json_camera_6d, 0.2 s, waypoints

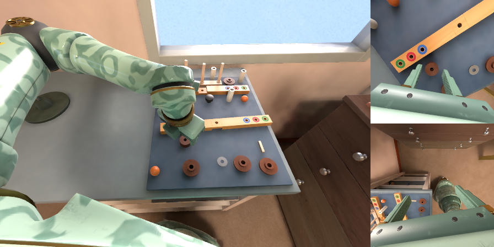R 430 30 191, 0 59 81, 26 78 -57, 110. L 0 37 440, 11 47 88, 77 52 -37, 51. Base. Head 18 54. Camera 430, 0 -59 -81
{"right": {"position": [0.430, 0.030, 0.191], "rotation": [0.965, -0.210, 0.158, 0.263, 0.780, -0.567], "gripper": 0.110}, "left": {"position": [0.000, 0.037, 0.440], "rotation": [0.628, -0.716, 0.305, 0.770, 0.517, -0.373], "gripper": 0.051}, "base": [0.000, 0.000, 0.000], "head": [0.306, 0.940]}

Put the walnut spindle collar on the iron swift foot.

{"right": {"position": [0.430, 0.030, 0.191], "rotation": [0.965, -0.210, 0.158, 0.263, 0.780, -0.567], "gripper": 0.110}, "left": {"position": [0.000, 0.043, 0.448], "rotation": [0.628, -0.716, 0.305, 0.770, 0.517, -0.373], "gripper": 0.051}, "base": [0.000, 0.000, 0.000], "head": [0.306, 0.940]}
